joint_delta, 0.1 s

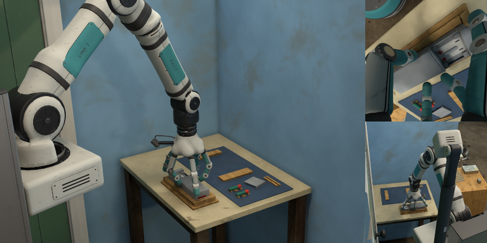R joints -2 42 110 0 28 15, 555 19 47, 1 0 -100, 97 -23 0, 56, tips 0 -36 145, 94 -31 143, 19 31 145, -20 30 146, -94 -30 144. Torso joints 740. Camera -486 -1097 828, 63 69 -36, 72 -69 -4

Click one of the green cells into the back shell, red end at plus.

R501456538499467440501t500500500i503499498m501500501r499501500l497499498
